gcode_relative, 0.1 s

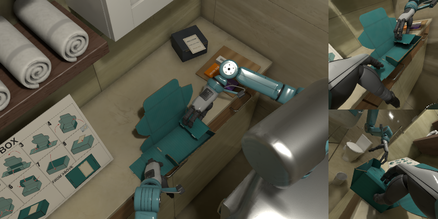R 437 -139 909, 3 37 -93, 5 93 37, 44, tips 16 19 124, 22 77 125, 4 80 125. L 361 95 906, -15 -32 -94, -91 41 0, 96, tips 15 12 123, 21 -102 125, 4 -106 125. Base. Camera 30 366 2010, 40 -35 -84, -71 -71 -4

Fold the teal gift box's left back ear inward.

T1 G91 G1 X0.0 Y0.0 Z0.0 A0.0 B0.0 C0.0 S29.9
T2 G91 G1 X14.0 Y6.7 Z-2.0 A-0.4 B0.1 C0.0 S96.0
